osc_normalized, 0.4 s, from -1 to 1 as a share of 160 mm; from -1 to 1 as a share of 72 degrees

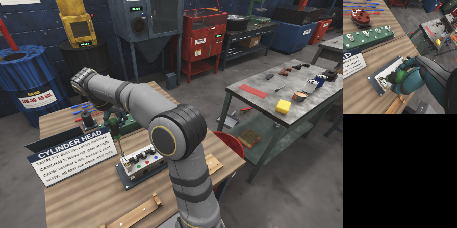R 509 51 306, -3 32 -95, 20 -93 -32, 35, tips 10 17 104, 21 63 106, 6 66 106. Base. Camera 11 113 753, 64 -41 -65, -54 -84 0

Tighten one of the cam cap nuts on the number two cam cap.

[0.003, 0.005, -0.073, -0.133, -0.117, 0.644, 0.02, 0.012, -0.021, 0.000, -0.001, 0.008, 0.000, -0.006, -0.012, 0.000, 0.000, 0.000, 0.000]
